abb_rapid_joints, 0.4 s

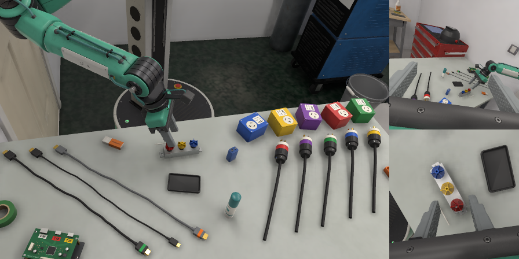R joints -17 69 9 109 76 -67 158, 479 -511 87, 31 21 -93, 56 -83 0, 44. L joints 52 38 -31 110 -76 48 -19, 603 71 464, 25 -97 -7, -95 -26 17, 110. Torso joints 686. Camera 823 -943 745, -36 56 -75, 76 64 11
T_ROB_R: MoveAbsJ [-17.4,69.1,8.9,108.6,75.9,-67.1,158.4], vmax, fine, tool0;
T_ROB_R: g_MoveTo 44.4;
T_ROB_L: MoveAbsJ [51.9,37.7,-31.4,109.8,-75.5,48.5,-18.7], vmax, fine, tool0;
T_ROB_L: g_MoveTo 110.0;
Set_torso [685.6];

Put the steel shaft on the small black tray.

T_ROB_R: MoveAbsJ [-16.5,68.0,6.6,107.2,74.7,-65.7,157.3], vmax, fine, tool0;
T_ROB_R: g_MoveTo 10.4;
